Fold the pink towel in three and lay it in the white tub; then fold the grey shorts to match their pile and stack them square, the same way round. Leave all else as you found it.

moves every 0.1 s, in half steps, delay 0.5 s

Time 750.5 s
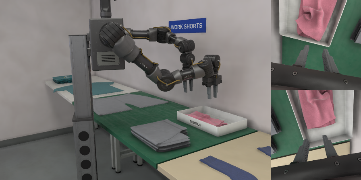C512 R610588610506600503586493551036e538556592 L585587655506600503414507449036e548495699

hold
hold
hold
hold
hold
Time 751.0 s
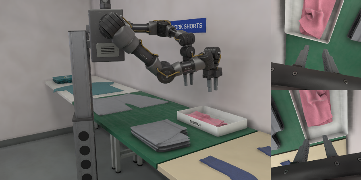C512 R610576610506600503586493551036e538543591 L585576655506600503414507449036e548483698

hold
B497500500
B488500500
B476500500
B464500501
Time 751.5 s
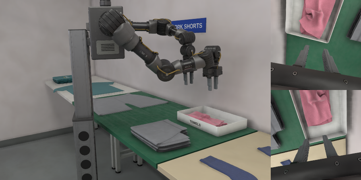C512 R610576610506600503586493551036e538543591 L585576655506600503414507449036e548483698

B453500501
B444500501
B438500501
B434500501
B433500501
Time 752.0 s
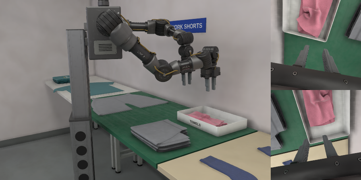C512 R603577608505600503586494550036e530543590 L577577654505600503414506449036e540483697

B433500501
B437500500
B441500500
B448500500
B458500500
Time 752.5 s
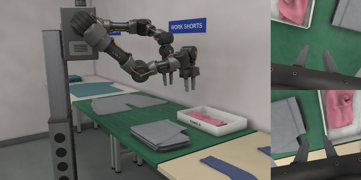C512 R573576604506600503586493551036e505543586 L547576650506600503414507449036e515482693

B468500500
B481500500
hold
hold
hold
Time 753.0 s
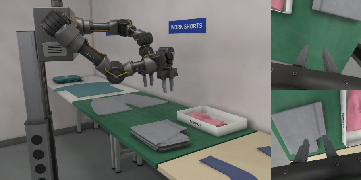C512 R540575599507600503586493551036e469543581 L514575645506600503414507449036e479482688

hold
hold
hold
hold
hold
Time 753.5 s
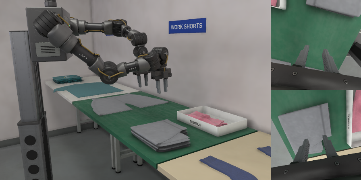C512 R537576599506600503586493551036e464543580 L511576645506600503414507449036e474482688

hold
hold
hold
B500500499
B500500493
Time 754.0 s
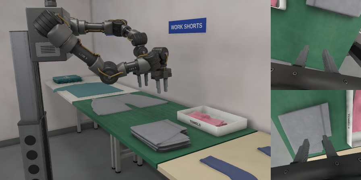C512 R536576599506600503586493551036e464543580 L510576644506600503414507449036e474482687

B500500482
B500500470
R500500494 L500500494 B500500459
B500500449
R498500494 B500500440
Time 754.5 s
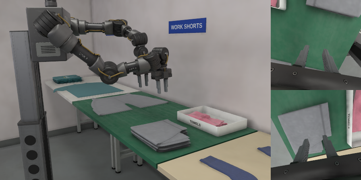C512 R536576598506600503586493550036e464543580 L511576644506600503414507449036e474482687

B500500433
L500500498 B500500427
B500500422
R498498498 B500500418
L498498498 B500500418
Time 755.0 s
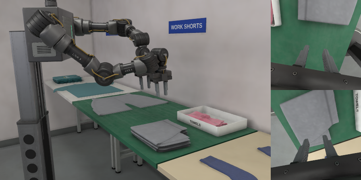C512 R532576572506600502593493536036e458543566 L514576621506600502407507464036e485483670

B500500418
B500500420
B500500425
B500500430
R500500502 B500500437
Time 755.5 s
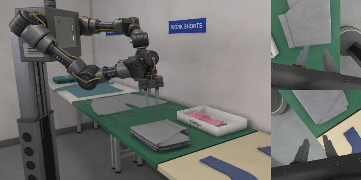C512 R513576528507600500599493509036e441543544 L510576581507600500401507491036e496483636

R502500502 B500500445
R502500502 L500500502 B500500456
L502500504 B500500466
R502498504 B500500477
B500500488
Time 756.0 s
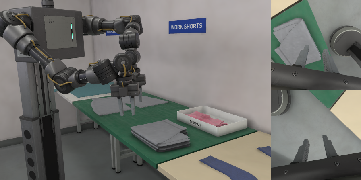C512 R485576494507600498598493482036e419543528 L496576546507600499402507518036e497483602

R504500504 L502500504 B504500497
B512500500
B522500501
B533500500
L506504494 B543500500
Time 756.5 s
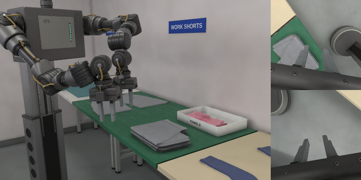C512 R472576483506600498596493471036e410543523 L488576533507600498404507529036e495483589

B550500499
B557500499
B562500499
B564500499
B564500499
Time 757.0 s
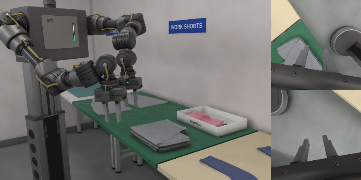C512 R480575477507600497595493471036e416543518 L496575527507600497404507529036e502483584

B563500500
B561500500
B555500499
B549500499
B540500500
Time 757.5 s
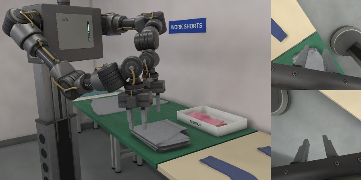C512 R507576454506600497595493471036e444543495 L523576504506600498405507529036e530482560

B531500500
R496496504 B519500500
B509500500
B503500504
B503500511
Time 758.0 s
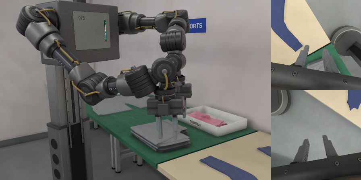C512 R527576438506600498595494471036e462543480 L543576488506600498405506529036e548482545

B506500521
R506502500 L506502500 B510500530
B513500539
B516501546
R502498502 B518501554
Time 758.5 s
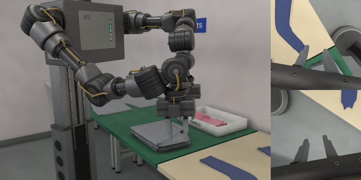C512 R533576435506600497596493472036e471543475 L549575485507600498404507528036e556483541

L498498504 B521501559
R500498504 B522501565
L502500502 B525502572
R504502502 L504502502 B526502577
B528502579
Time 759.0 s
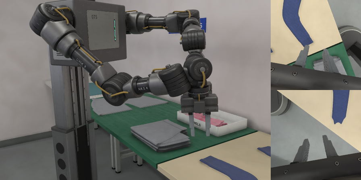C512 R558576447507600499599493486036e490543477 L566576499507600499401507514036e564483555

B528502581
B529502584
B529503586
R498498502 B530503586
B529502583
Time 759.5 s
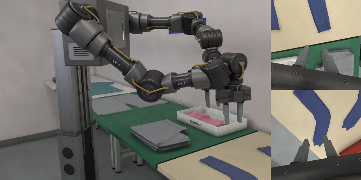C512 R592576473507600500599493510036e515543485 L588576526507600501401507490036e572482577

B528502579
B527502580
B526502577
B524502571
B522502564
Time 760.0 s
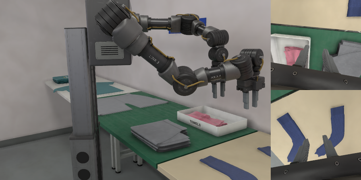C512 R629576524506600502591493542036e555542512 L607576572506600502410507458036e575483618

B521502558
R498500496 B518501551
B515501543
R498498494 L498498496 B512501536
L498498496 B509501528
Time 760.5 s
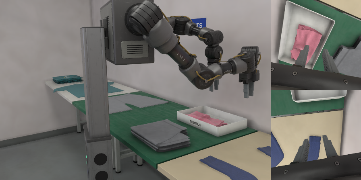C512 R644576571505600504576493565036e576542540 L610576612505600504424507435036e567483648

B506501519
B503501510
R500500494 L500498496
hold
hold
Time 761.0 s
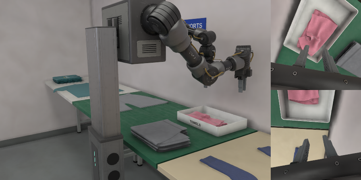C512 R647576598505600504565493575036e584543557 L608576633505600505435507425036e559483662

hold
hold
R493502510500504500500 L495504512500504500500 B500500500
R489504515498506502500 L493506522498506502500
R483508521498510504500 L488510533498510504500
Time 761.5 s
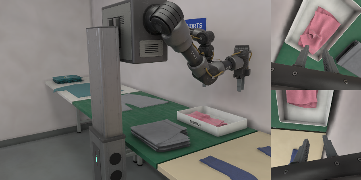C512 R647576600505600505564493576036e585543559 L607576635505600505436507423036e559483664

R480510527496512504503 L488512541496512504503
R478514531496514504500 L489516549496514504500
R478516535496514504500 L491518554496516506500
R478520535498516506496 L493520556496516506497
R476522533498518506494 L493522554496518506494
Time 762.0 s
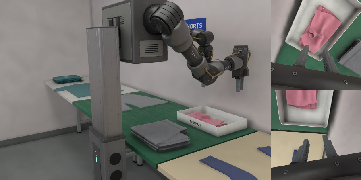C512 R646577602504600504566494575036e585543560 L606576638504600504434506425036e558483665

R478524531496518506500 L495524556496518504500
R478524531496518506500 L497524554496518504500
R480524529496518506500 L499524554496518506500
R480524527498516506500 L501524548496516506500
R485522523496512508500 L504524542494512508500
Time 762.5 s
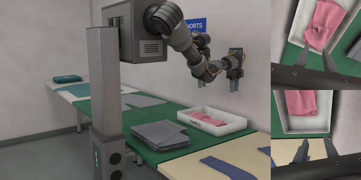C512 R640581611500600500576500565033e585541562 L604581651500600500424500435033e554485673

R487522519493508510500 L506524536493508510500
R491518516493506510500 L506522530493506512500
R493518512493504510500 L507516524495504510500
L505508514
R498502502
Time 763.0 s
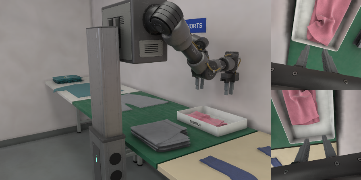C512 R635587618494600497584507554033e586538565 L604587663494600496416493446033e554489673

hold
hold
hold
hold
hold
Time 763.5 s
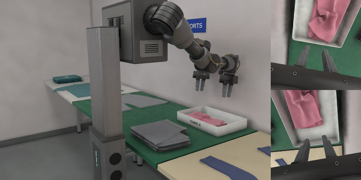C512 R634590620488599493585514551033e589531568 L605591669488599493415486449033e557495663

L500500502
hold
hold
hold
R500502500
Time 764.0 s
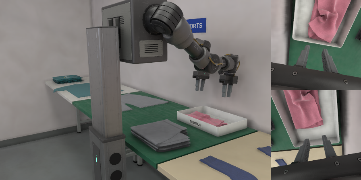C512 R634590620488599493585514551033e589532568 L605591668488599493415486449033e557495663

R500508500e500506500 L500506498e500504502
R500520500e500518500 L500520500e500516502
R500534500e500534500 L500536500e500534500
R500548500e502544500 L500550500e500548496
R500556500e502546500 L502556500e500556494
R500556500e502546500 L502556500e500554494
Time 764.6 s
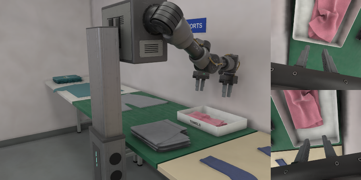C512 R634591620488599493585514551033e589532568 L605591669488599493415486449033e557495663

R500550500e500546500 L500550500e500550498
R500546500e500546500 L498546498e500548500
R500544500e500546500 L498544500e500546502
R500544500e500548500 L500544500e500546502
R500548500e500548500 L500548500e500548500
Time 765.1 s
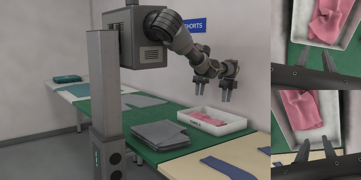C512 R634599620488599493585514551033e589539568 L605600669488599493415486449033e557503663

R500546500e500548500 L500546500e500546500
R500546500e500546500 L500546500e500546500
R500542500e500548500 L500542500e500544502
R500538500e498550500 L500538498e500540506
R500524500e498540502 L500524500e500526508
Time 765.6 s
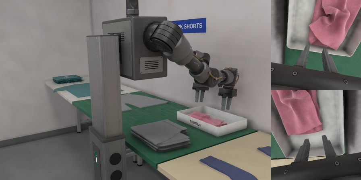C512 R634612620488599493585514551033e589553568 L605612669488599493415486449033e558517663

hold
hold
hold
L498502498
hold
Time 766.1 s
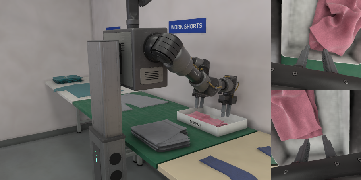C512 R634623620488599493585514551033e589564568 L605623669488599493415486449033e557527663

R500502500
R500506500 L500504500
R500512498 L500510500
R500516498 L502516500
R500520498 L504520500500502500503
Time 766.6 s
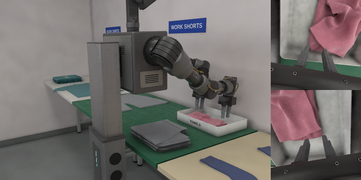C512 R634623620488599493585514551033e589564568 L605623669488599493415486449033e557527664

R502522500 L504524498
R502524500 L504526500
R502524500 L504524500500500500495
R500524500 L502522500
R500520500 L502520500
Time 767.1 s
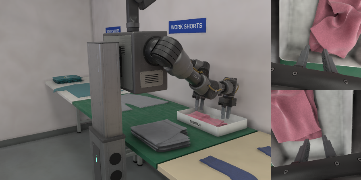C512 R634625620488599493585514551033e589564568 L605625669488599493415486449033e558529662

R500516500 L502518498
R500510500 L502512500
hold
hold
hold
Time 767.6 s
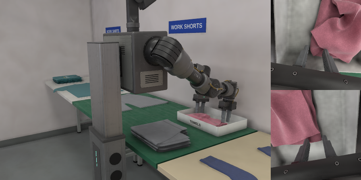C512 R634631620488599493585514551033e591562568 L606631669488599493415486450031e559536656

R500502500500500502500
R500506500 L500506498
R500506500 L500508500
R500508500 L500508500
L500506500
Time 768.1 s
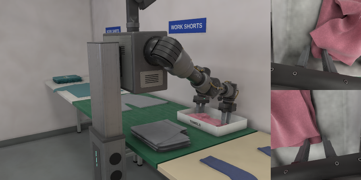C512 R634633620488599493585514551033e591562568 L607633669488599493415486450031e559538654

hold
R500504500 L502506498
hold
hold
R500504500 L500506500
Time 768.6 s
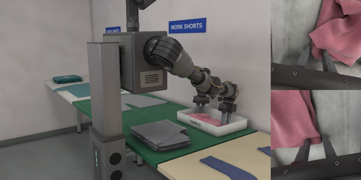C512 R634634620487599493585515551033e592560568 L606634669488599493415486450031e558539654

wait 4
R500506500
R498506500500500500495 L500506500500500500496
R498504500 L498506500
R496504498500500500491 L498506498500498498492
R496504498 L498504498
R496504498500500500495 L498506498500500500495
R496504498 L496506498
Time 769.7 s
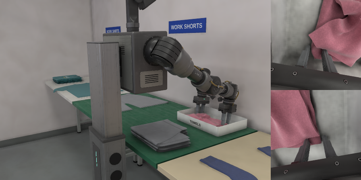C512 R634634620487599493585515551033e592560568 L607634669488599493415486450031e558539653

R496504498500500498495 L496504498500500500496
R496506496 L496504498
R496506498500500500496 L496506500500500500495
R496504498 L496506498
R496504498500500500497 L496506498500500500497
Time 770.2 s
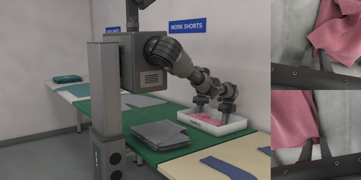C512 R633634620487599493585515551019e591562567 L606634668488599492415486450019e558539654

R494504496 L496504498
hold
R496506498 L498506500
L498506500
hold
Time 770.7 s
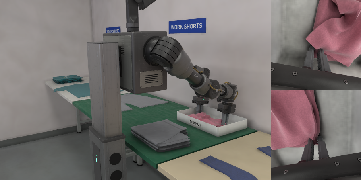C512 R633634619488599493585514551009e590565567 L605634668488599492415486450008e558537657

hold
hold
hold
hold
hold
hold
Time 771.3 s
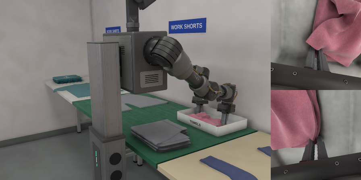C512 R632634619488599493585514551009e589566566 L605634667488599492415486450007e558537658

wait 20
L500508500
hold
L500506502
hold
hold
hold
hold
hold
hold
hold
hold
hold
hold
hold
hold
hold
hold
hold
R500506500
hold
hold
hold
hold
hold
R502502500 L502502500500500500500
hold
hold
hold
R500500500 L500500500
hold
hold
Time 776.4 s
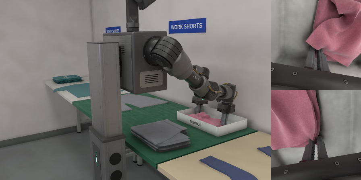C512 R632634619488599493585514551009e589566566 L605634667488599492415485450007e558537658

hold
R500500500 L500500500
hold
hold
hold
R500502500500500500497 L500502500500500500497
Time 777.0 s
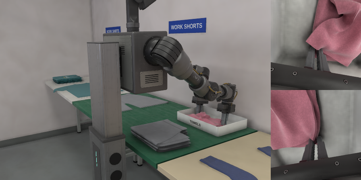C512 R632634619488599493585514551009e589567566 L604633667488599492415486450007e558536658

hold
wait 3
L500500500500500500505
hold
hold
hold
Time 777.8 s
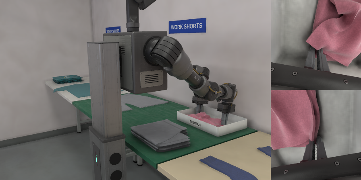C512 R632634619488599493585514551006e589567566 L605633667488599492415486450007e558536658

R500504500 L500504500
R500506500 L500508502502500500490
hold
hold
R500502500 L500502502
hold
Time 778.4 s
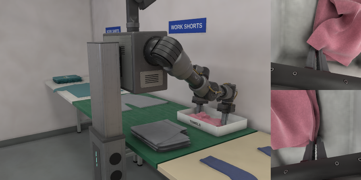C512 R632634619488599493585514551006e589567566 L605633667488599492415485450006e558536658

R500500500
L500502502
R500502500
R500502500500500500490
hold
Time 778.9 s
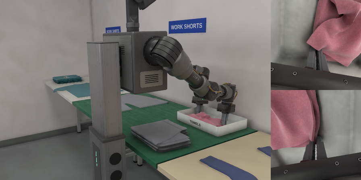C512 R632634618488599493585514551006e589567566 L604634667488599492415486450005e558536658

R500502500
hold
hold
hold
R500498500 L500498500
R500486500e500486500 L500486500e500484502
